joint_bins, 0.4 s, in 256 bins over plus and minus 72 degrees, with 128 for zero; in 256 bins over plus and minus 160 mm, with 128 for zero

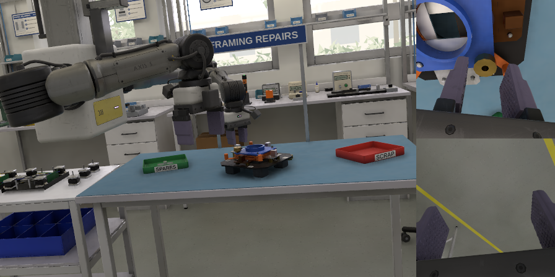R joints 89 70 -81 108 92 -98 66, 470 -400 257, 0 0 -100, 47 88 0, 94. L joints 86 49 -100 116 82 -79 -159, 457 212 120, 0 0 -100, -73 -68 0, 38. Torso joints 372. Base. Camera 677 -1312 412, -21 96 -18, 98 19 -12

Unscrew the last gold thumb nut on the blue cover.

128 128 128 128 128 128 128 255 125 128 127 128 125 130 129 104 128 128 128 128
